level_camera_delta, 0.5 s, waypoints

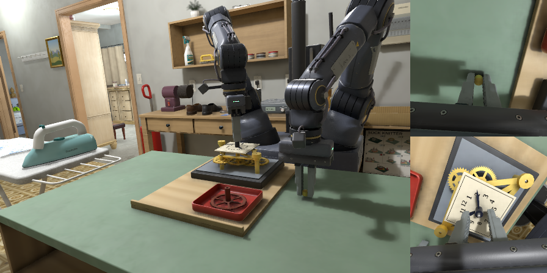R 77 190 809, 0 100 0, 3 0 100, 28. L 213 290 622, 0 100 1, -85 -1 53, 13. Base. Camera 311, -2 22 97, 100 8 0

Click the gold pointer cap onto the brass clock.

R460445530500464500564 L480429527500500500487 B500500500
